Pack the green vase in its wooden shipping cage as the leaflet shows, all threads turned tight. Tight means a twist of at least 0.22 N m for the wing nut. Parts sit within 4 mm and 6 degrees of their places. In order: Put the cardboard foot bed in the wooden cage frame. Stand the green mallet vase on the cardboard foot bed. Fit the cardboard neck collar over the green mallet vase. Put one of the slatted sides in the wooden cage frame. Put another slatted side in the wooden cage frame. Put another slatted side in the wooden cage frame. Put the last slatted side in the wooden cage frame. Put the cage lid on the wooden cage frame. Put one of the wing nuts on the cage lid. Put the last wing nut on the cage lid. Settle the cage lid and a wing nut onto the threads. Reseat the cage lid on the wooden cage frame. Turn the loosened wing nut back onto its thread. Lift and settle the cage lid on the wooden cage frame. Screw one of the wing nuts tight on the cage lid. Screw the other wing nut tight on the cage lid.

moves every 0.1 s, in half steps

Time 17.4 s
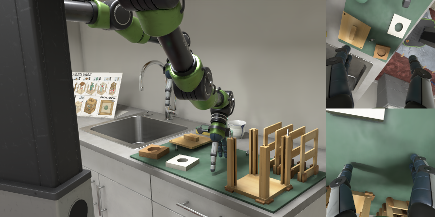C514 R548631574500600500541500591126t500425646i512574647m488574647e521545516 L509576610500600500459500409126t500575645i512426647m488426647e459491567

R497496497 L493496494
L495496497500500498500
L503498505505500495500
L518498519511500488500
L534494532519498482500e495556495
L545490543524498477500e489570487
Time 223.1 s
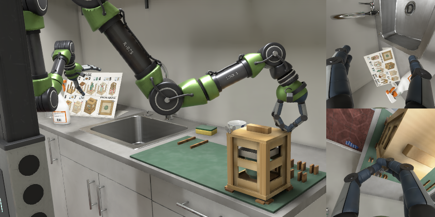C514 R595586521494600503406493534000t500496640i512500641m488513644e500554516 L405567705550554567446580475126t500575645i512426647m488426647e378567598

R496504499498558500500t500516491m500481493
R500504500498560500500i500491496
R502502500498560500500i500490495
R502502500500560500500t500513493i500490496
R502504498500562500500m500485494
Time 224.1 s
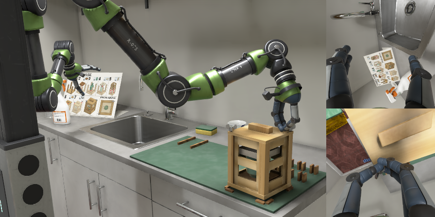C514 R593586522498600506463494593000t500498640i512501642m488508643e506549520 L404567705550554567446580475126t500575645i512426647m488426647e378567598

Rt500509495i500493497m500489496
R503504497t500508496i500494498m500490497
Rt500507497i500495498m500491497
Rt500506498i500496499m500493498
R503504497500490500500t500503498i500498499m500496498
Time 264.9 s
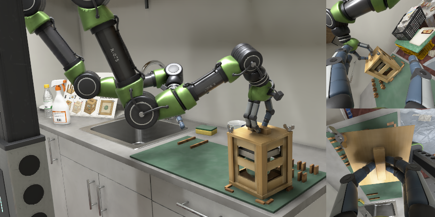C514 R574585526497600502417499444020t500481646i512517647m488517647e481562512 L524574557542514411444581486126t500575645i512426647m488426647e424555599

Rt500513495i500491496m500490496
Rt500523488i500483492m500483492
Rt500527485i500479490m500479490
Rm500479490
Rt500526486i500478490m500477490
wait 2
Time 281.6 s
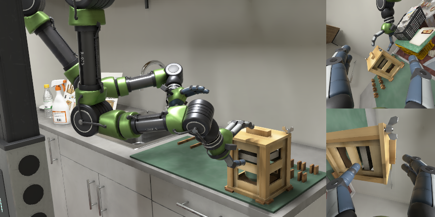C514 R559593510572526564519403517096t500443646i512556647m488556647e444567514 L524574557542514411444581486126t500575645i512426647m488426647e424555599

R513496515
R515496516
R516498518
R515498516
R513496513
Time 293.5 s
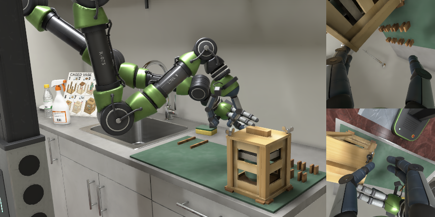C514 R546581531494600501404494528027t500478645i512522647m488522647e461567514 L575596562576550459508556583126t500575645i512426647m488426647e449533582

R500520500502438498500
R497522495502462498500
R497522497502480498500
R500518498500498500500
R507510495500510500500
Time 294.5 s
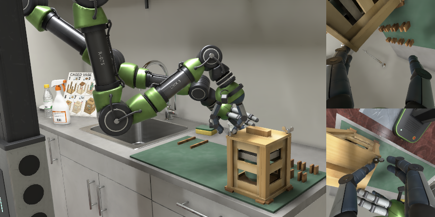C514 R550586528494600503406493533027t500478645i512522647m488522647e460567513 L575596562576550459508556583126t500575645i512426647m488426647e449533582

R500498484498548500500
R493498484498546500500
R491498486500546500500t500498501
R488498489500546500500
R483498492500548500500
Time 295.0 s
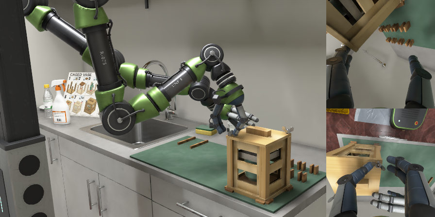C514 R549586525495600504422494563030t500475646i512522647m488522647e462566514 L575596562576550459508556583126t500575645i512426647m488426647e449533582

R480498497498548500500t500501500
R479498501498546500500
R480498508500546500500t500502500
R481498512500546500500t500503500 Li500505501
R483492511500532500500t500503499
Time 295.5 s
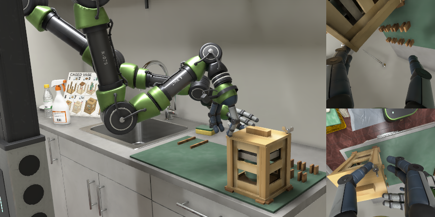C514 R546586526498600505449494586030t500474646i512522647m488522647e463566514 L575596562576550459508556582126t500575645i512426647m488426647e449533582

R489478504500506502500t500504499
R492468500500472502500
R492464498500442500500t500504499
R496472509500420500500t500504499
R503482523500406500500
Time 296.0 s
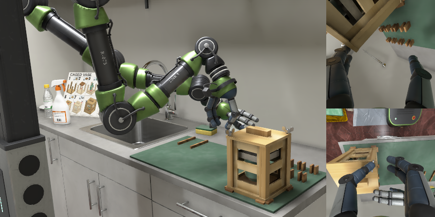C514 R544580527495600504425494566027t500478645i512522647m488522647e463566514 L575596562576550459508556583126t500575645i512426646m488426647e449533582

R509496531500402500500t500499500 Li500504502
R509508525500404498500
R506512512500426498500
R500508502502456498500
hold
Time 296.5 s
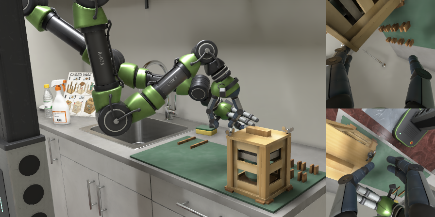C514 R546581531494600501402494516028t500477645i512522647m488522647e460567513 L575596562576550459508556583126t500575645i512426646m488426647e449533582

R496498499 Li500505502
hold
Li500505502
R498504500500494500500
R497512497500482500500
R495520497500478500500
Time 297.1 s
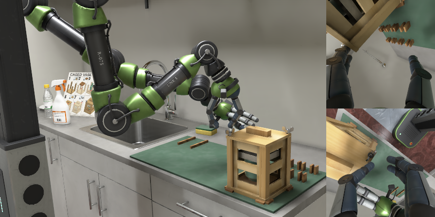C514 R546582530494600501401494512028t500477645i512522647m488522647e459567513 L575596562576550459508556583126t500575645i512426646m488426647e449533582

R495522497
R498518498500496498500
R507510495500506498500
R513502495500518500500 Li500505502
R516498493500530500500
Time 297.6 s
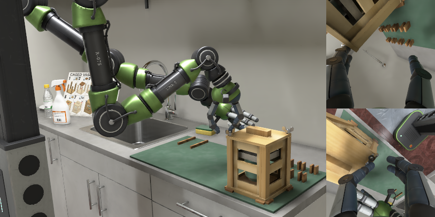C514 R547586530494600501401494509027t500478645i512522647m488522647e457567512 L575596562576550459508556583126t500575645i512426647m488426647e449533582

R512498491500538500500
R511498488498540500500
R507498487498542500500t500498501
R503498486500542500500
R497498485500542500500
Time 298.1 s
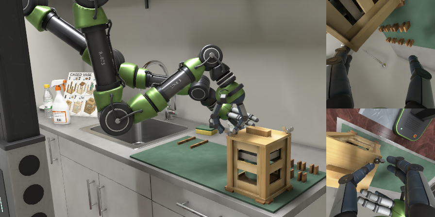C514 R550586528494600502408494538027t500478646i512522647m488522647e461567513 L575596562576550459508556583126t500575645i512426647m488426647e449533582

R495498485500542500500t500498500
R491498488498542500500
R488500489500542500500
R485500493500542500500
R482498496500542500500
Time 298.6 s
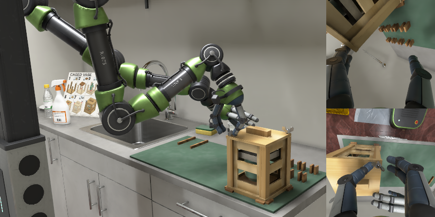C514 R549586525496600504424494564030t500475646i512522647m488522647e462567514 L575596562576550459508556583126t500575645i512426647m488426647e449533582

R482498500500542500500
R481498504500540500500t500501500
R482498508500542500500t500502500
R483498512500542500500
R485490511t500503499
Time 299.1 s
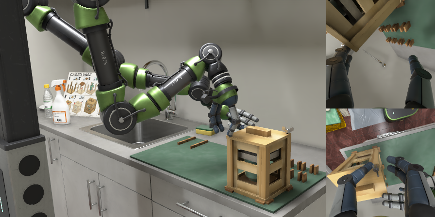C514 R546586526498600506447494585031t500474646i512522647m488522647e463566514 L575596562576550459508556583126t500575645i512426647m488426647e449533582

R491478504500504502500t500504499
R492468498500470502500
R492464498500442500500t500505499
R496472507500420500500
R503484523500406500500t500502500
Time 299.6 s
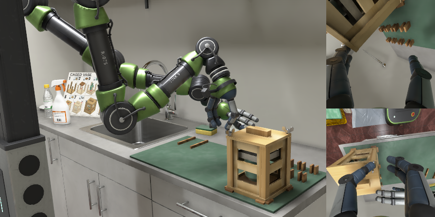C514 R544580527496600505430493571026t500478645i512522647m488522647e463566514 L575596562576550459508556582126t500575645i512426647m488426647e449533582

R509496531500402500500t500499500
R509508525500404498500
R506516512500418498500t500498500
R500520500500438498500
R497522495500460498500
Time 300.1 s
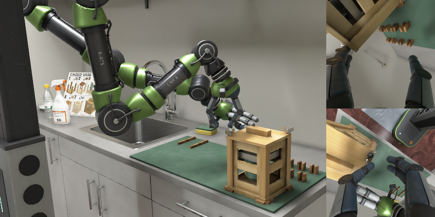C514 R546582531493600500401493514028t500477645i512522647m488522647e459567513 L575596562576550459508556583126t500575645i512426647m488426647e449533582

R497522495
R501518496502496498500
R507510497502510500500
R513504495500524500500
R514500491500536500500
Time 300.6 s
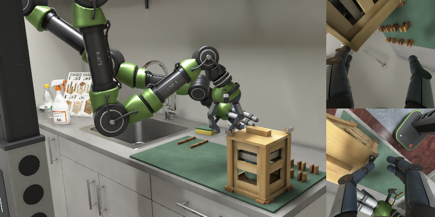C514 R547586530494600501401494511027t500478645i512522647m488522647e458567512 L575596562576550459508556583126t500575645i512426647m488426647e449533582

R513500489500542500500
R509498486500546498500
R506498485498546500500t500498501 Li500505502
R502498484498548500500
R495498485500548500500
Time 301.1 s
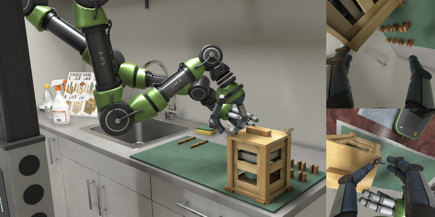C514 R550586527495600503410494542028t500477645i512522647m488522647e461567513 L575596562576550459508556583126t500575645i512426647m488426647e449533582

R491498486500548500500
R486498489500546500500
R483498492498546500500
R480498497498546500500
R479498501500546500500
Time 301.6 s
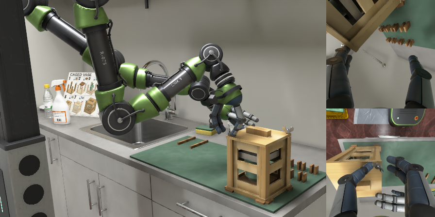C514 R548586525496600504429494571030t500475646i512522647m488522647e462567514 L575596562576550459508556583126t500575645i512426647m488426647e449533582

R480498508500546500500
R481498512500548502500
R485492511t500502499
R489478504500506502500t500503499
R492468500500472500500t500504499
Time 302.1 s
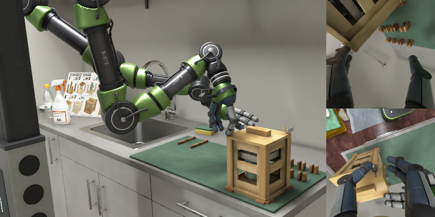C514 R545585526497600505451494587031t500474646i512522647m488522647e464566515 L575596562576550459508556582126t500575645i512426647m488426647e449533582

R492464498500442500500
R494472509500420500500t500504499
R503484523500406500500
R509496531500402500500t500499500
R509508523500404498500t500499500
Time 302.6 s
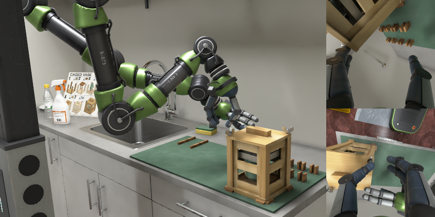C514 R545580529494600502412494548027t500478645i512522647m488522647e462567514 L575596562576550459508556583126t500575645i512426647m488426647e449533582

R506510512502424498500 Li500505501
R500508502502456498500
hold
hold
hold
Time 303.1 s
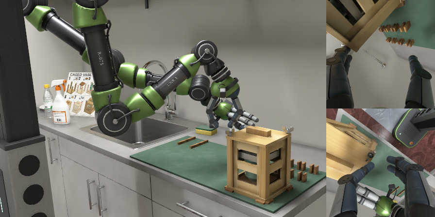C514 R546581530494600501401494516028t500477645i512522647m488522647e459567513 L575596562576550459508556583126t500575645i512426646m488426647e449533582

R496506499500488500500
R497516497500478500500
R495522497500480500500
R497522497 Li500505502
R503514497500502498500
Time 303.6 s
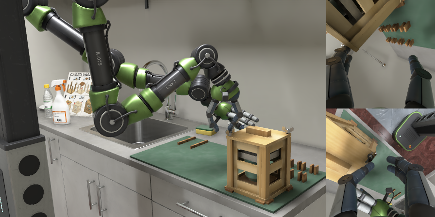C514 R546585530493600501400493506028t500477645i512522647m488522647e457567512 L575596562576550459508556583126t500575645i512426646m488426647e449533582

R511506496500510498500
R513500495500522500500
R514498493500532500500 Li500504503
R513498489500540500500t500498501
R509498488500542500500
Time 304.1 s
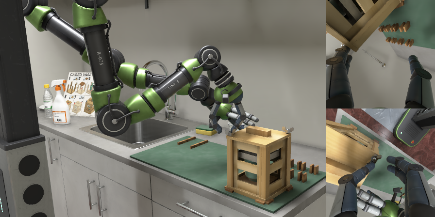C514 R549586529494600502403494522027t500478645i512522647m488522647e459567513 L575596562576550459508556583126t500575645i512425647m488426647e449533582

R506498485500542500500
R501498486498542500500t500498501 Li500506502
R497498485498542500500
R493498486498542500500t500498501 Li500506501
R489500487500542500500
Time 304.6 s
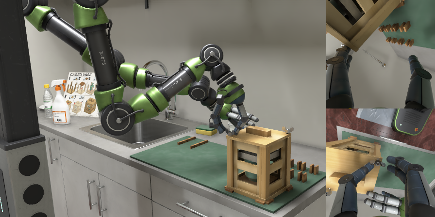C514 R550586526495600503414494551028t500476646i512522647m488522647e462567514 L575596562576550459508556582126t500575645i512426647m488426647e449533582

R486500491500542500500t500499500
R485500494500542500500
R482498498500542500500
R481498502500542500500t500501499
R480498506500542500500
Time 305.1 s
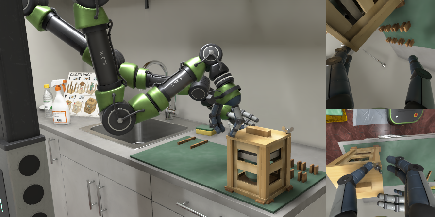C514 R547586525497600505434494575030t500474646i512522647m488522647e462566514 L575596562576550459508556583126t500575645i512426646m488426647e449533582

R483498511500542502500t500502499
R485496513500538502500t500503499 Li500505502
R488484508500518502500t500504499
R492472500500490500500
R492464498500456500500t500505499
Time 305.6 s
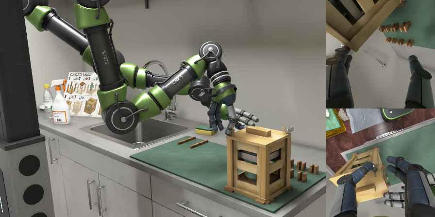C514 R545584526497600505450494586030t500475646i512522647m488522647e464566515 L575596562576550459508556582126t500575645i512426646m488426647e449533582

R494466501500430500500 Li500505502
R498478516500412500500
R506490528500402500500t500499500
R510502529500402498500
R506510518500410498500
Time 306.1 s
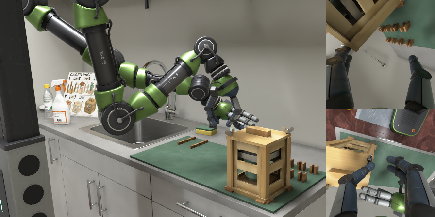C514 R545580530494600502409493541027t500478645i512522647m488522647e461567514 L575596562576550459508556583126t500575645i512426647m488426647e449533582

R501518504500428498500
R497522497500448498500
R497524495502470498500
R498522498502488498500
R505514497500504500500
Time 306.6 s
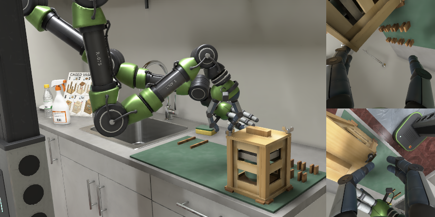C514 R546585530494600501400494505028t500477645i512522647m488522647e457567512 L575596562576550459508556583126t500575645i512426647m488426647e449533582

R512506494500518500500
R514500493500530500500
R514500491500540498500t500499501 Li500504502
R511498488500544498500t500498501
R507498485500546500500 Li500505502
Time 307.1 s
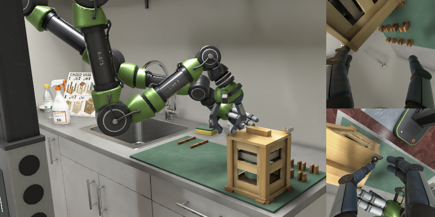C514 R549586529495600502404494526026t500478645i512522647m488522647e460567513 L575597562576550459508556583126t500575645i512425647m488426647e449533582

R502498484500546500500t500497501
R498498483498548500500
R493498484498548500500
R489498487500548500500
R485498493500546500500
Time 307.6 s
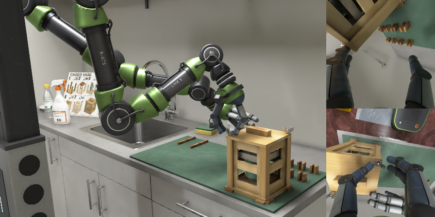C514 R549586526495600504418494558029t500476646i512522647m488522647e462567514 L575596562576550459508556583126t500575645i512426647m488426647e449533582

R482498496500546500500
R480498499500546502500
R479500503500548502500t500501500
R481500510500548500500t500502499
R483496512500542500500t500503499
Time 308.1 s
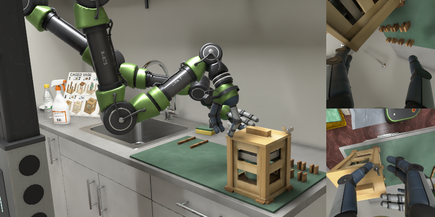C514 R546586526497600505443494582031t500474646i512522647m488522647e463566514 L575596562576550459508556583126t500575645i512426647m488426647e449533582

R488484508500518500500 Li500505501
R489472502500490502500t500504499
R492464498500456500500
R493466503500432500500t500505499
R498478516500412500500
